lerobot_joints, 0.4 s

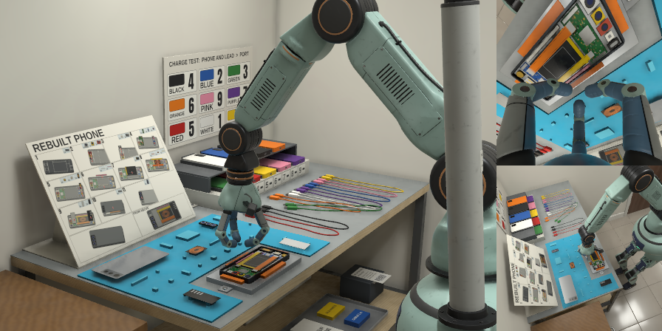R joints -2 31 108 0 34 -18, 465 17 43, 0 0 -100, 94 34 0, 21, tips 0 -20 133, 15 9 131, -15 8 131. Torso joints 290. Base. Camera -320 1192 614, 53 -81 -26, -84 -55 1
{"j1.pos": -2.0, "j2.pos": 30.5, "j3.pos": 107.9, "j4.pos": -0.4, "j5.pos": 34.5, "j6.pos": -17.7, "grip.pos": 15, "thumb_x.pos": 0.0, "thumb_y.pos": -20.0, "thumb_z.pos": 133.0, "index_x.pos": 15.2, "index_y.pos": 9.0, "index_z.pos": 131.3, "middle_x.pos": -15.2, "middle_y.pos": 8.5, "middle_z.pos": 131.3, "t1.pos": 290.2, "forward.pos": 0.0, "left.pos": 0.0, "turn_left.pos": 0.0}

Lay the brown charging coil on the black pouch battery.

{"j1.pos": -2.0, "j2.pos": 36.7, "j3.pos": 94.8, "j4.pos": -0.2, "j5.pos": 41.7, "j6.pos": -50.4, "grip.pos": 29, "thumb_x.pos": 0.0, "thumb_y.pos": -28.1, "thumb_z.pos": 133.0, "index_x.pos": 23.7, "index_y.pos": 14.1, "index_z.pos": 133.0, "middle_x.pos": -23.9, "middle_y.pos": 13.8, "middle_z.pos": 132.6, "t1.pos": 290.2, "forward.pos": 0.1, "left.pos": 0.0, "turn_left.pos": 0.0}
